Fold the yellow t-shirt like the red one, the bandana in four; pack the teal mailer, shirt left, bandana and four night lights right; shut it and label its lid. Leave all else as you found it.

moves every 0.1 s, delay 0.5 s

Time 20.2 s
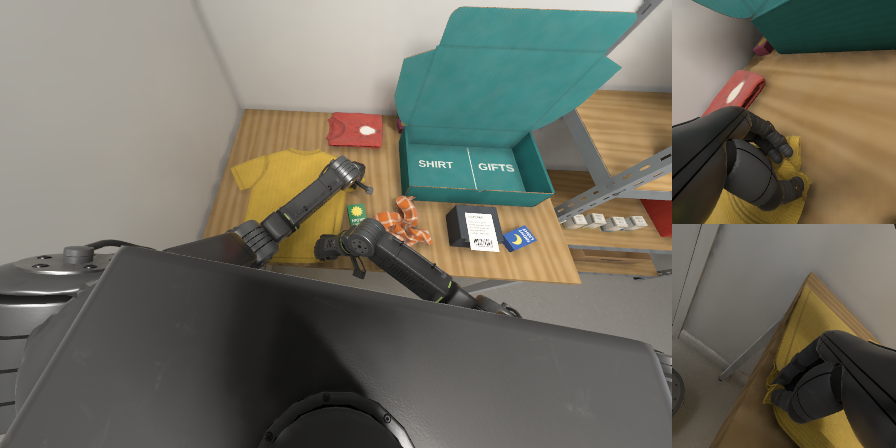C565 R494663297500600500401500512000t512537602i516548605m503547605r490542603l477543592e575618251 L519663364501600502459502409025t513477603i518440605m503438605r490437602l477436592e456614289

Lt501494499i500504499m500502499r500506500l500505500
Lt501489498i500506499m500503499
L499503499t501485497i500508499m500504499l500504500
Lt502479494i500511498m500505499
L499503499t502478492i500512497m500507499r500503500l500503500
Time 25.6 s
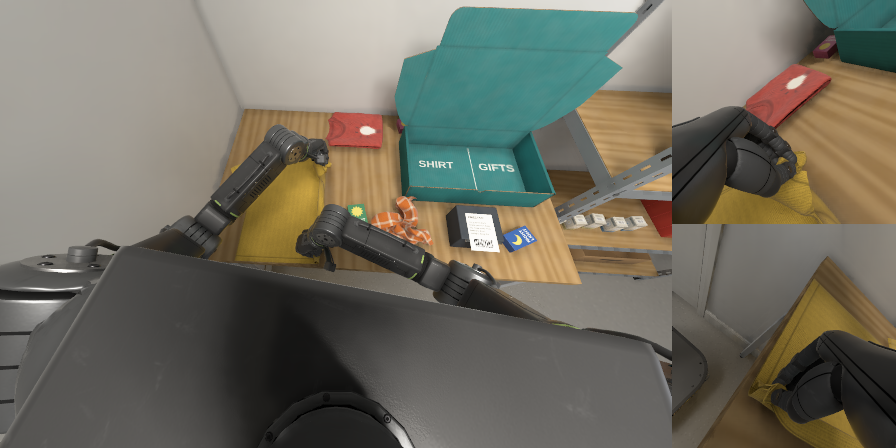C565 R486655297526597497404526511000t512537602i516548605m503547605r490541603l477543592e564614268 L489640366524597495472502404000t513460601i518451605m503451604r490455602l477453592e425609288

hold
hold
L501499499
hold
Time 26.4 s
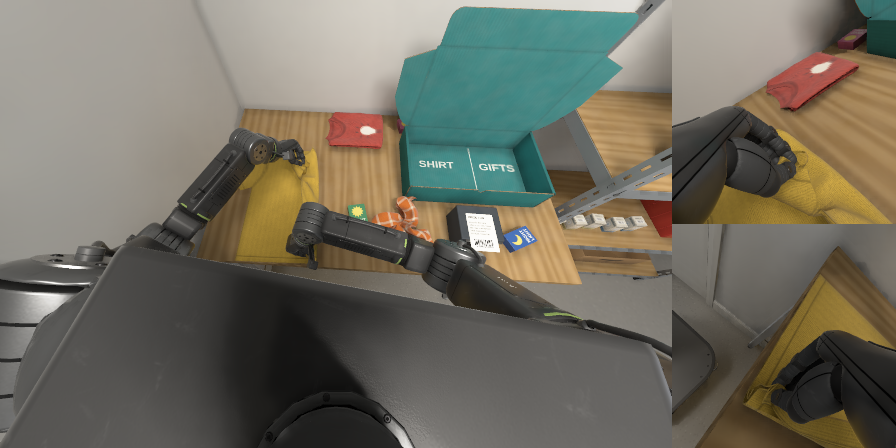C565 R481656298535593496407536511000t512537602i516548605m503547605r490541603l477543592e559609277 L473642367533594493477501403000t513460601i518451605m503451604r490455602l477453592e414606283

hold
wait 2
R500500499 L500501499
R499500498500500499500e499495507 L499503499
R498500498499500498500e498493510 L497507500500499500500
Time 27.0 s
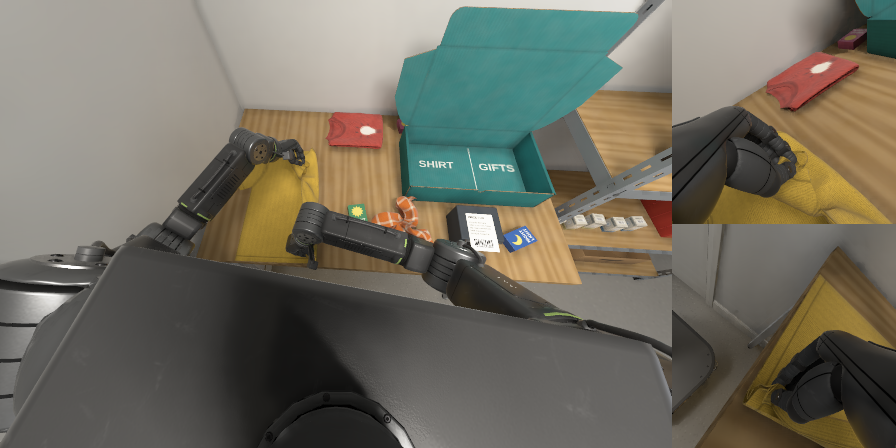C565 R481656298535594496407535511000t512537602i516548605m503547605r490541603l477543592e558609277 L473642367533594493477501403000t513460601i518451605m503451604r490455602l477453592e414606283

R498501499e496491512 L496511500
R498502499499500497500e495492510 L495514501499498499500
R497503499500500497500e494492510 L495516501
R497503498500500497500e492493509 L495516501
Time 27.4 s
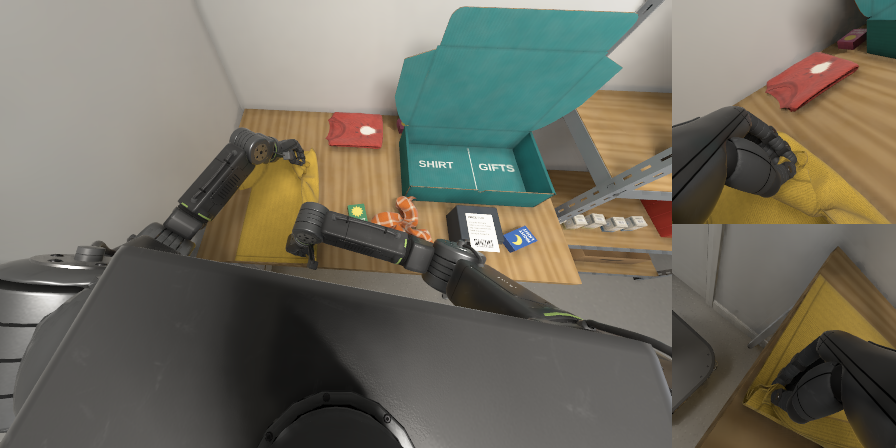C565 R481656298535594496407535511000t512537602i516548605m503547605r490541603l477543592e558609277 L473642367532594493477501403000t513460601i518451605m503451604r490455602l477453592e414606283

R497504499500500497500e492492509 L496517501500498500500
R497505499499500497500e492492509 L496517501
R497506499499500497500e491492509 L497517501500497500500
R498506499499500497500e491493508 L496517501
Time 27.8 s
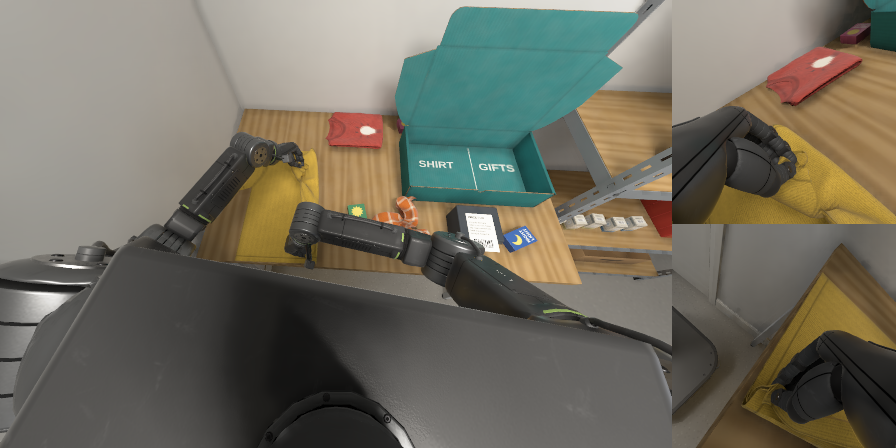C565 R480656298538592495408538511000t512537602i516548605m503547605r490541603l477543592e557606280 L471646368533594493479500402000t513460601i518451605m503451604r490455602l477453592e415607283

R498506499500500497500e492494507 L497515501501498501500
R498504499e493495505 L498512500
R499503499500500498500 L499508500
L500503500500499500500
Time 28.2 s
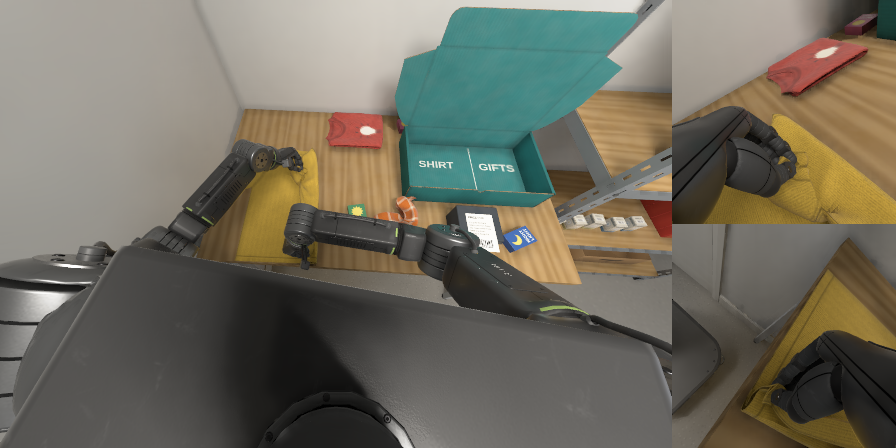C565 R479658297541591495410542510000t512537602i516548605m503547605r490541603l477543592e555604283 L470652369534594493481500402000t513460601i518451605m504451604r490455602l477453592e416608282

hold
L501499499
hold
hold
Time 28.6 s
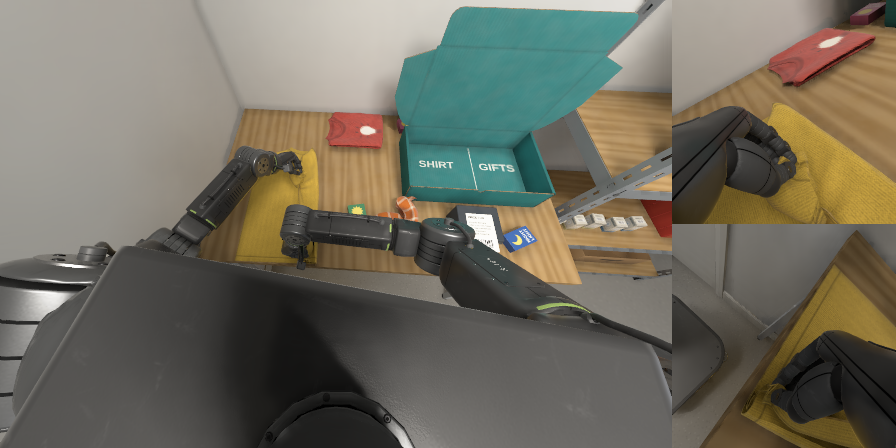C565 R478660297544589495411545510000t512537602i516548605m503547605r490541603l477543592e552602286 L469657369533594494482500402000t513460601i518451605m504451604r490455602l477453592e417609281

L501498499500501500500
L502497499500502501500
L504494500500504501500
L507492500501506502500
L509489500501508502500
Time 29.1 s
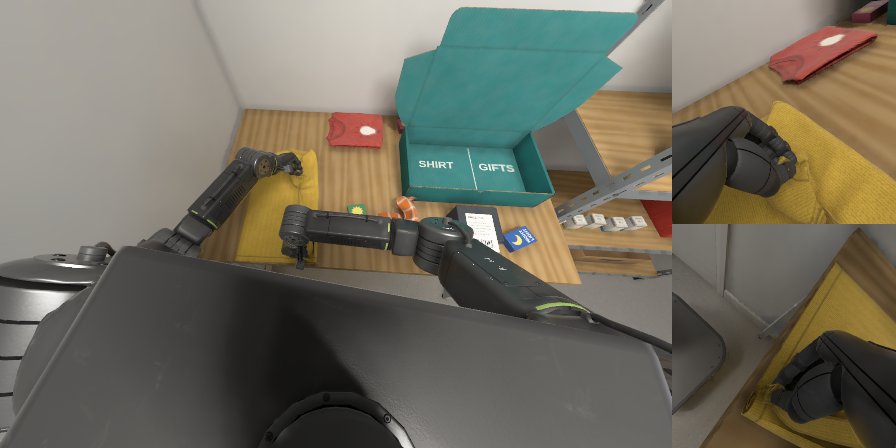C565 R478660298545589494412546510000t512537602i516548605m503547605r490541603l477543592e552602286 L469658369534594495483500401000t513460601i518451605m504451604r490455602l477453592e418609281

L511489499501510503500
L512490499501511503500
L513493500501512503500
L513496500501512502500
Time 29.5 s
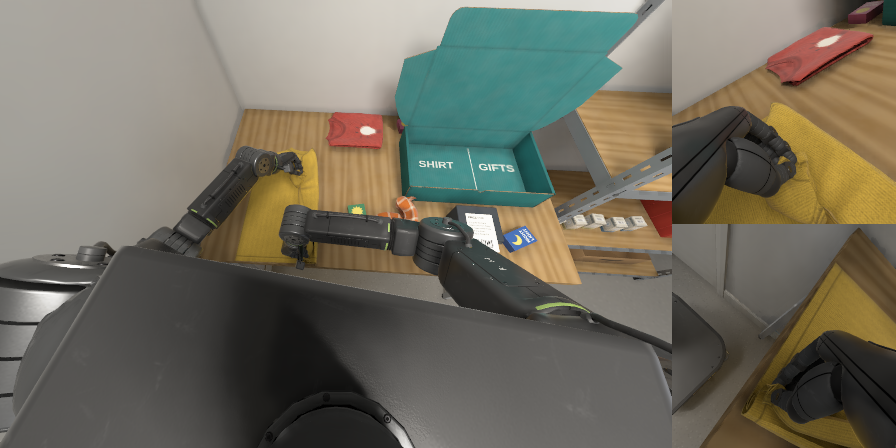C565 R478660298545589494412546510000t512537602i516548605m503547605r490541603l477543592e552602286 L469657369533594494481500402000t513460601i518451605m504451604r490455602l477453592e418609282

L513497499501512502500
L513498499501511502500
L514498498501511502500
L514499499501511502500
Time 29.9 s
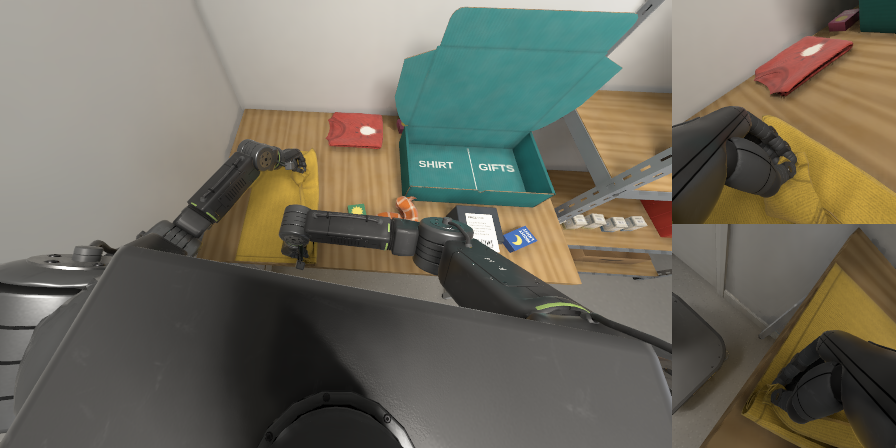C565 R478660297545589494412546510000t512537602i516548605m503547605r490541603l477543592e552602286 L472654369529595491470500405000t513460601i518451605m504451604r490455602l477453592e417607285

L514499499501512502500
L512499499501511502500
L511498498501509501500
L508499498500506501500
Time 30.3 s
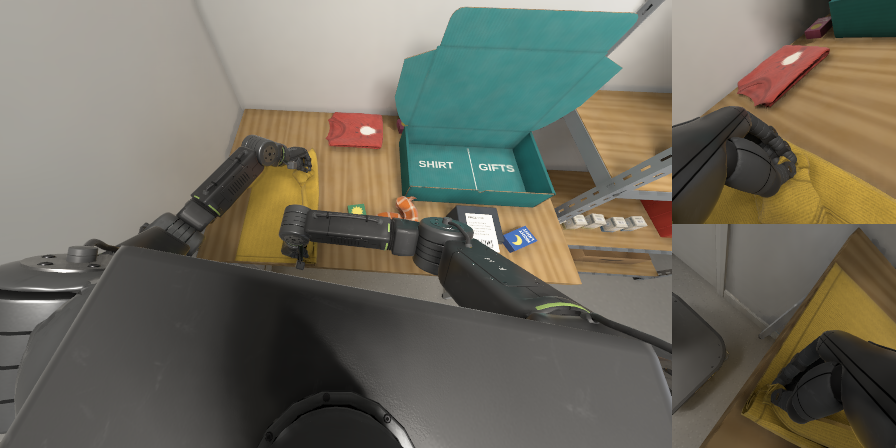C565 R478660297545589494412546510000t512537602i516548605m503547605r490541603l477543592e552602286 L476654369525596489457500410000t513460601i518451605m504451604r490455602l477453592e419606288

L506499499500504500500
L504499499
L502499499500501500500
hold
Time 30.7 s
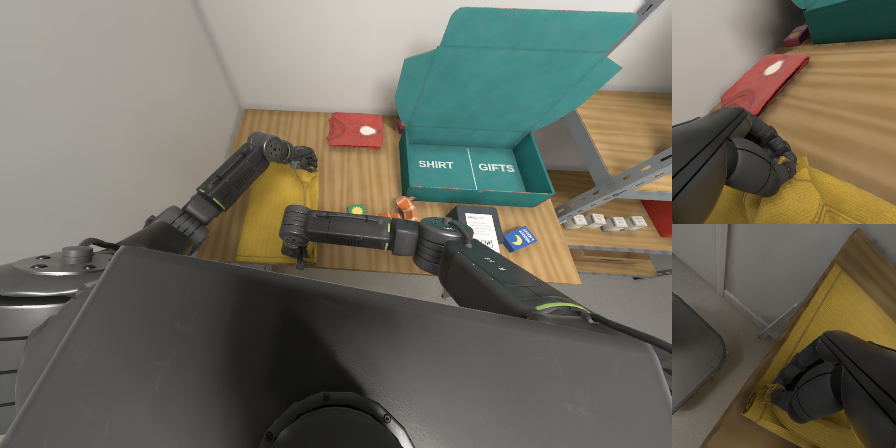C565 R478660297545589494412546510000t512537602i516548605m503547605r490541603l477543592e552602286 L480654369521597487446500416000t513460601i518451605m504451604r490455602l477453592e421605291

hold
hold
hold
hold
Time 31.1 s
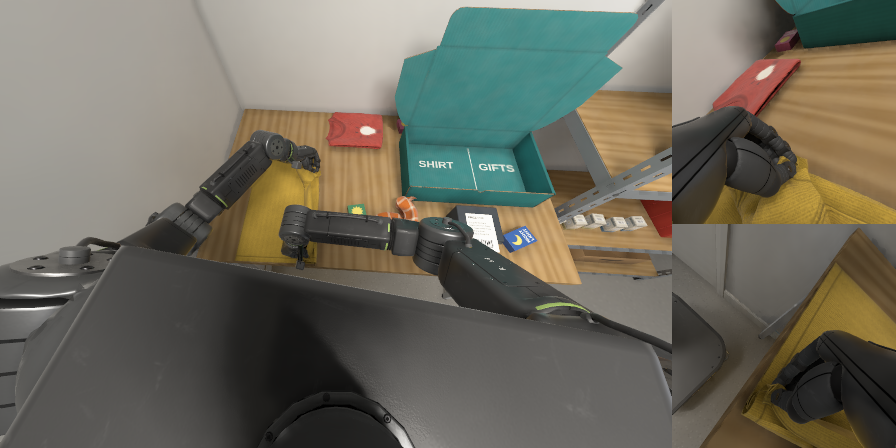C565 R478660297545589494412546510000t512537602i516548605m503547605r490541603l477543592e551602286 L482654369520597486442500419000t513460601i518451605m504452604r490455602l477453592e422604293

L503499498
L505500498501500501500
L510500498501500502500
L514500499502500502500
L518499499502500503500
L520500499502500503500
L521499499502500503500
L520500499502500503500
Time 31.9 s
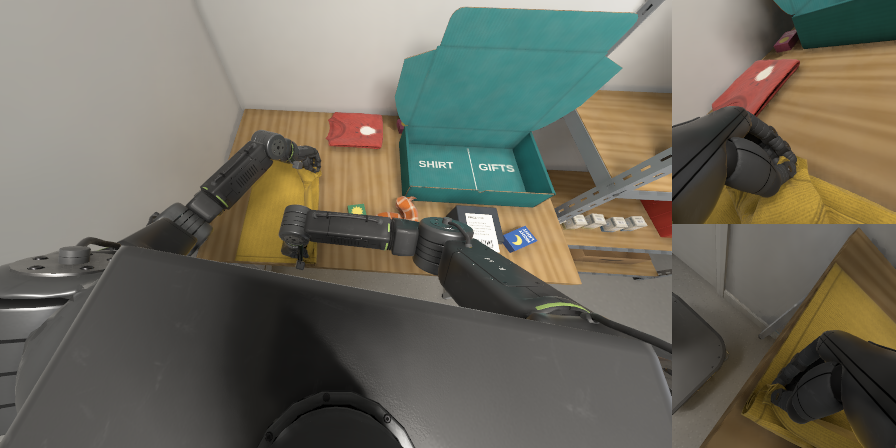C565 R478660297545589494412546510000t512537602i516548605m503547605r490541603l477543592e552602286 L483654369520597486442500419000t513460601i518451605m504452604r490455602l477453592e423604293

L521500498503500503500
L520500498503500503500
L520500498502500503500
L518500499502500503500
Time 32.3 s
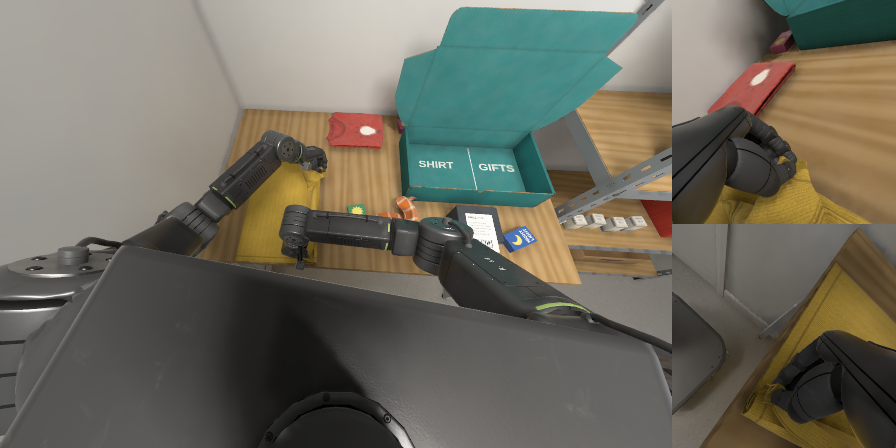C565 R478660297545589494412546510000t512537602i516548605m503547605r490541603l477543592e552602286 L489654369517598488442500419000t513460601i518451605m504452604r490455602l477453592e426605294

L515500499
L510499499
L506499499
hold
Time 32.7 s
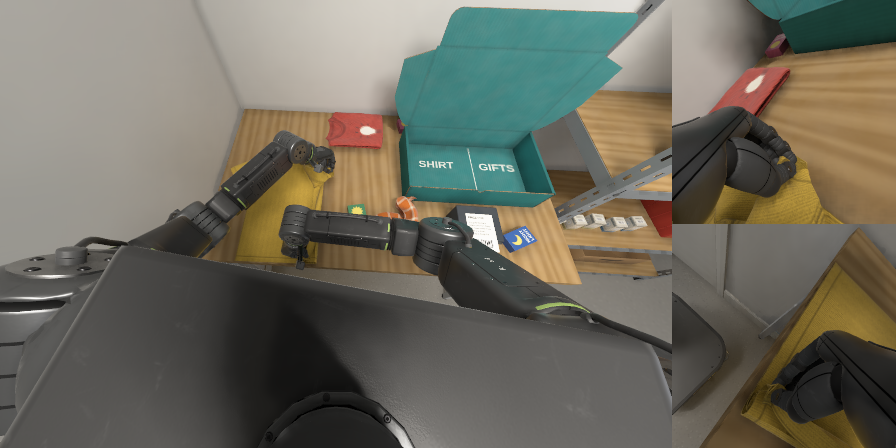C565 R478660297545589494412546510000t512537602i516548605m503547605r490541603l477543592e551602286 L495654369513599491442500419000t513460601i518451605m504452604r490455602l477453592e430606295

hold
hold
hold
R502499499501500501500 L502499499501500501500
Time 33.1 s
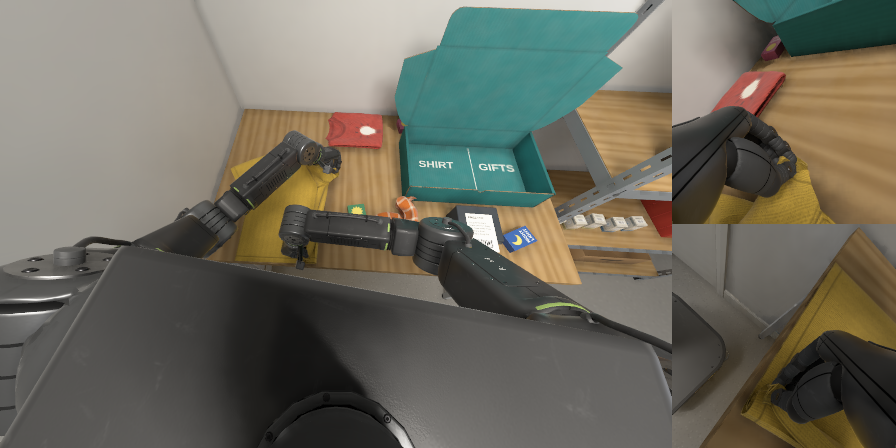C565 R478660297545589494412546510000t512537602i516548605m503546605r490541603l477543592e551602286 L499655369511599492442500419000t513460601i518451605m504452604r490455602l477453592e434606296

R503498499 L504499498
R505497499501500503500 L508499498
R507496499501501504500e514497504 L511499497501500502500
R510496499501501506500e520495505 L515499497502500503500
R511495499501500507500e523494506 L517499496503500503500
R513495498500500508500e526496502 L519499496503501503500
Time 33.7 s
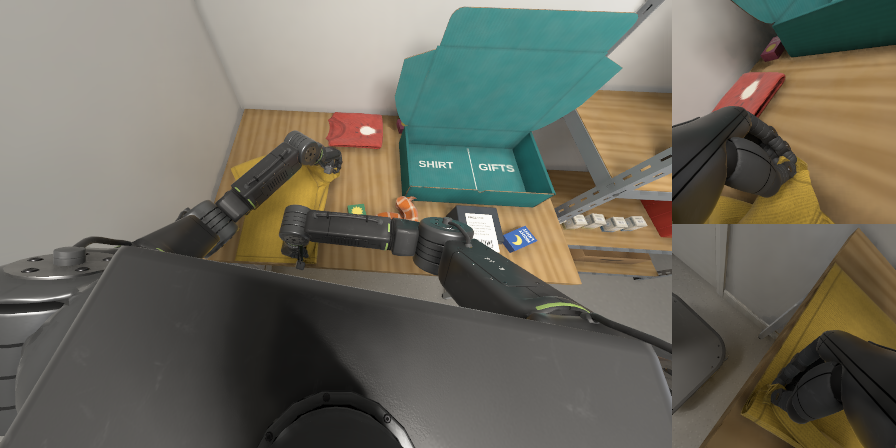C565 R478660297545589495411545510000t512537602i516548605m503546605r490541603l477543592e552602286 L500655369511599492442500419000t513460601i518451605m504452604r490455602l477453592e434607296

R513495498500500509500 L519499496503500503500
R513497498501500509500 L520499496502500503500
R513498499501500509500 L520500495502500503500
R513499499501500508500 L519501496502500503500
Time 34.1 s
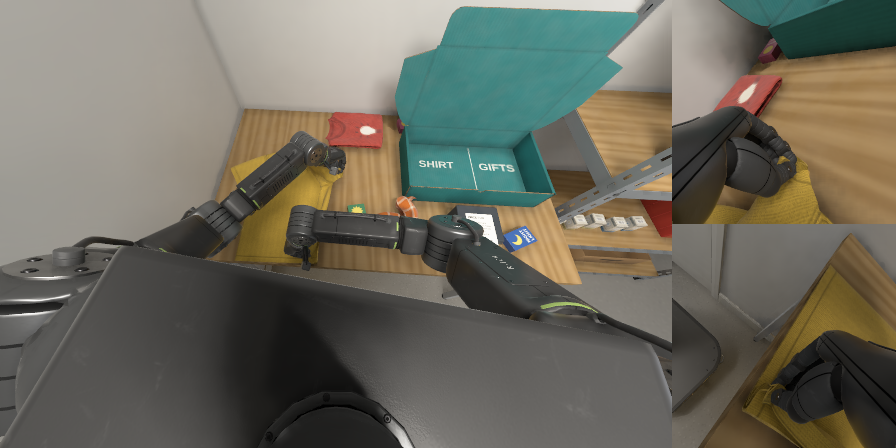C565 R480659298541591495410542511000t512537602i516548605m503547605r490541603l477543592e556601287 L503654369509599493442500419000t513460601i518451605m504452604r490455602l477453592e437607296

R513500499501500508500e523506487 L519502496502500503500
R513501499501500508500 L518504497502500503500
R513502499501500508500 L518505497502500502500
R512503499501500507500 L516505497502500502500
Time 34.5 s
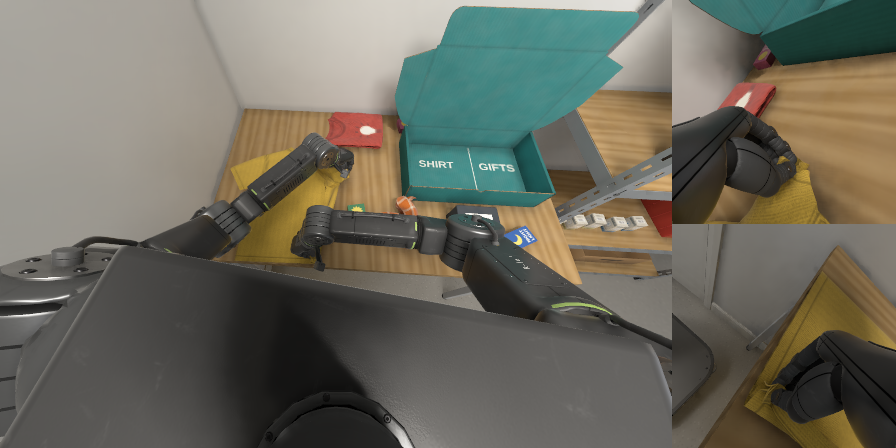C565 R484658297531595496406531511000t512537602i516548605m503547605r490541603l477543592e564600286 L509654368505600496442500419000t513460601i518451605m504452604r490455602l477453592e441607296

R510503499501500506500 L514505497
R507502499501500505500 L511504497
R505501499 L507503498501500501500
R503501499500500502500
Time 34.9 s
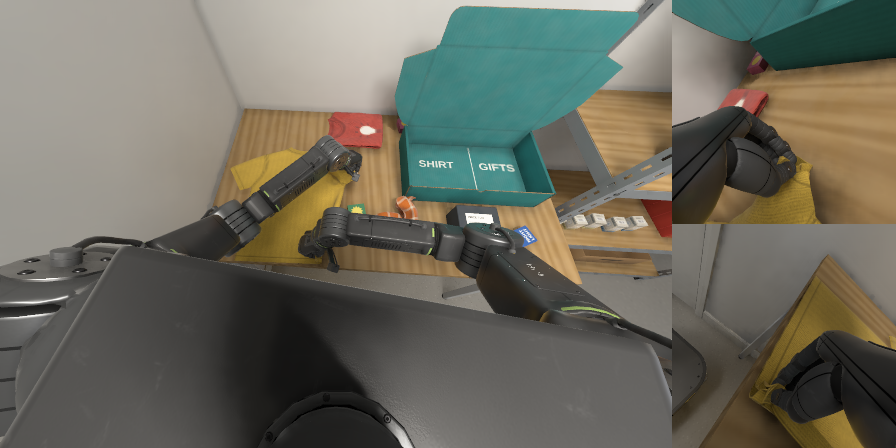C565 R488658297522598497403522512000t512537602i516548606m503547605r490541603l477543592e572601283 L515655367501600498442500419000t513460601i518451605m504452604r490455602l477453592e446608297

hold
hold
hold
hold
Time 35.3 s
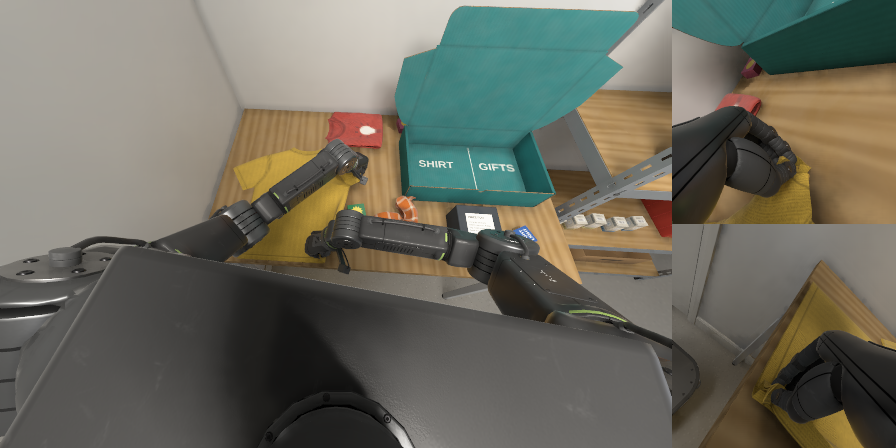C565 R491659298515599498402515512000t512537602i516548606m503547605r490541603l477543592e578602280 L520657367500600500442500419000t513460601i518451605m504452604r490455602l477453592e451608297

hold
L499499499
hold
hold
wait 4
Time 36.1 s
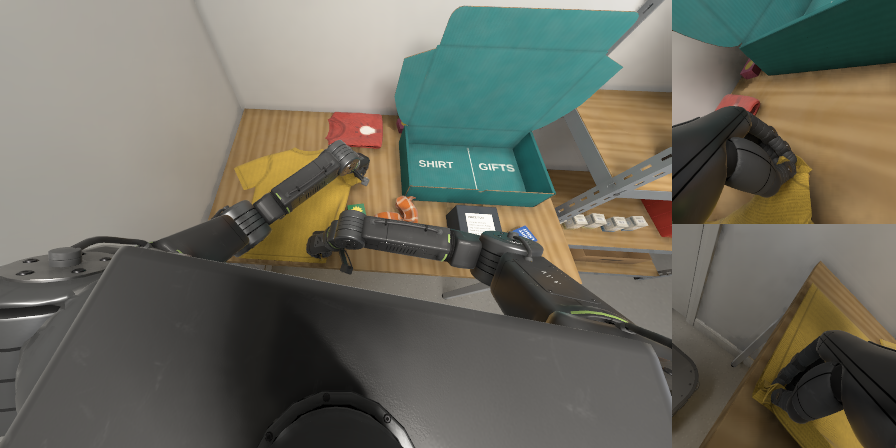C565 R491659298514599498402514512000t512537602i516548606m503547605r490541603l477543592e579602279 L520658367500600500442500419000t513460601i518451605m504452604r490455602l477453592e451608297

hold
L499498499
R499499499 L497498499499500499500
R498498499500500498500 L494496500499500498500
L491495500498500497500
R497497499500500496500 L488493501497500496500
R496497499500500496500 L484493501496500495500
R495496499500500495500 L482492501496500494500
R494496499500500495500 L480492502495500493500
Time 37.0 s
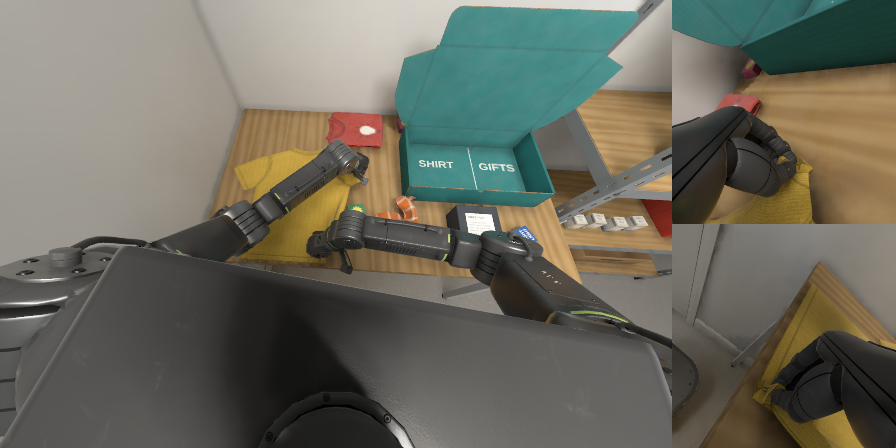C565 R491659297514599498402514512000t512537602i516548606m503547605r490541603l477543592e579602279 L520657366500600500442500419000t513460601i518451605m504452604r490455602l477453592e451608297

R493497500500500494500 L479493502495500493500
R493498500499500494500 L478494502495500492500
R493499500499500494500 L478497501495500492500
R494499499499500494500 L477498502494500492500
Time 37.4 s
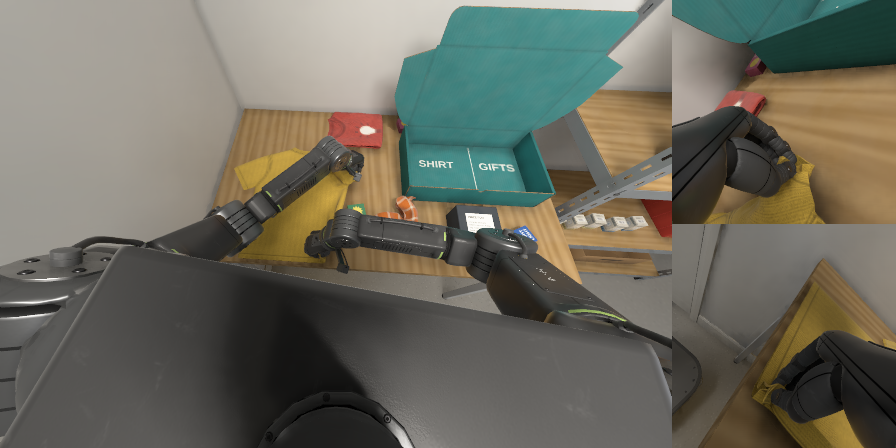C565 R490658298518598498402518512000t512537602i516548606m503547605r490541603l477543592e577602280 L516655367505600496442500419000t513460601i518451605m504452604r490455602l477453592e447608297

R494499499500500493500 L478499502494500493500
R493499499500500494500 L478499502494500493500
R493500500500500494500e483495508 L478500502495500493500
R493500500499500494500e484493510 L478500502495500492500
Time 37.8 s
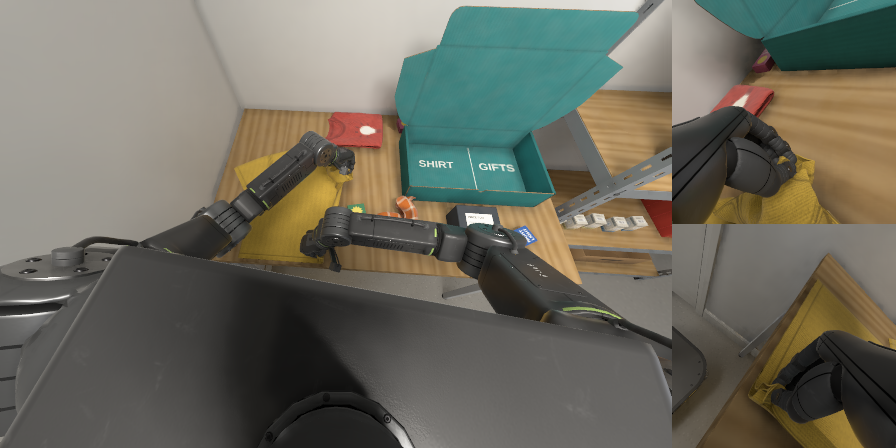C565 R488658298524597497404524511000t512537602i516548606m503547605r490541603l477543592e573601282 L509653368513599491442500419000t513460601i518451605m504452604r490455602l477453592e441607297

R493501499499500494500e483493510 L478500501495500492500
R493501499499500494500 L477500501494500492500
R493502499500500494500 L477501501494500492500
R494503499500500494500 L476503501495500493500
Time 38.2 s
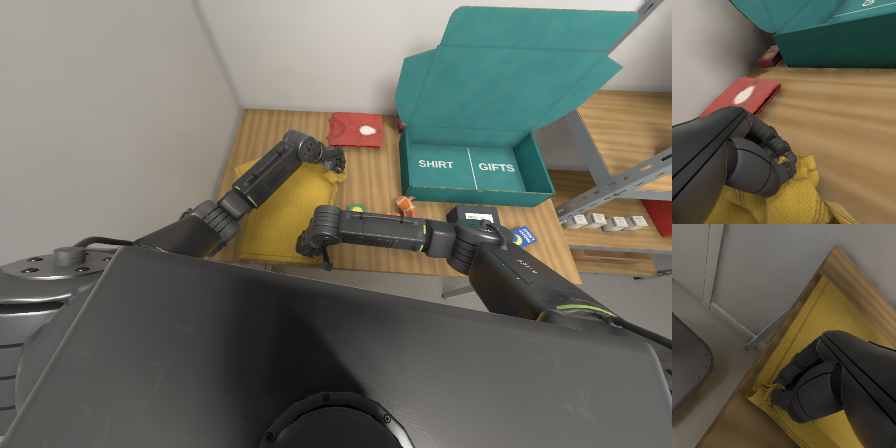C565 R486657298531595497406531511000t512537602i516548606m503547605r490541603l477543592e568601285 L502653368522596484442500419000t513460601i518451605m504452604r490455602l477453592e436607296

R494504499500500494500 L478505501495500493500
R495504500500500495500 L479506501496500494500
R496503500500500496500 L482505501496500495500
R497503499500500497500 L486504500497500496500
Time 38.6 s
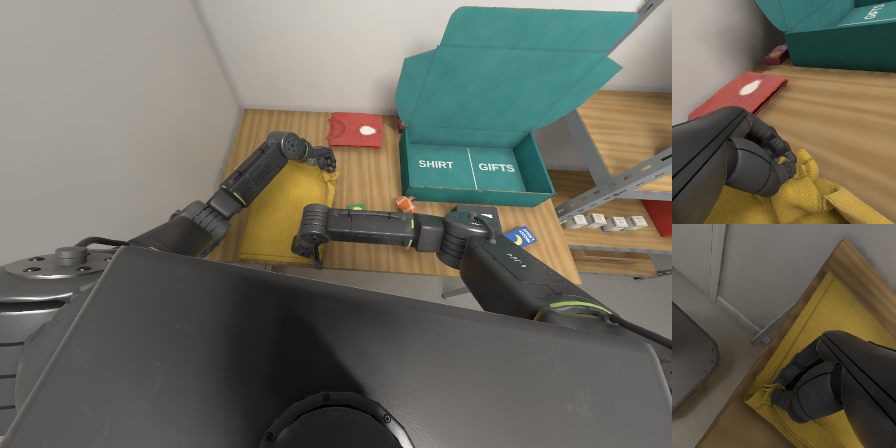C565 R484658298538592496408538511000t512537602i516548606m503547605r490541603l477543592e563599287 L495653369530593478442500419000t513460601i518451605m504452604r490455602l477453592e431606295

R498502499 L490503499
R499502499500500499500 L494502499499500498500
R500501499500500499500
hold
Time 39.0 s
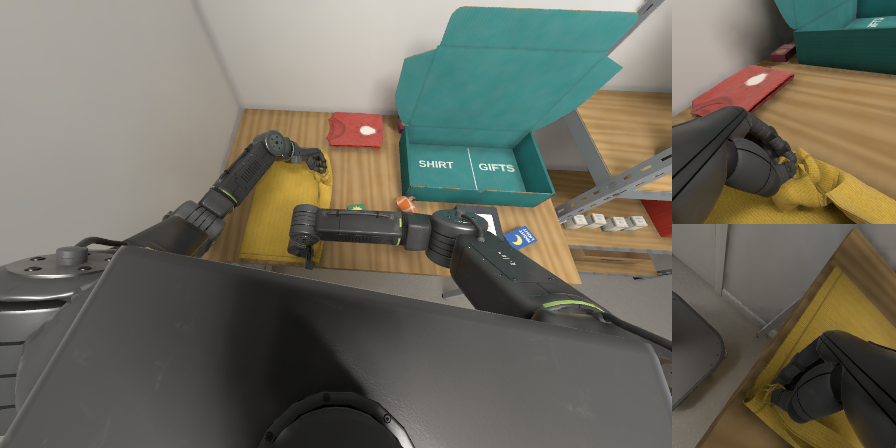C565 R482659298544590495411544511000t512537602i516548606m503547605r490541603l477543592e557599288 L487655369538589473442500419000t513460601i518451605m504452604r490455602l477453592e429605295

hold
hold
hold
hold
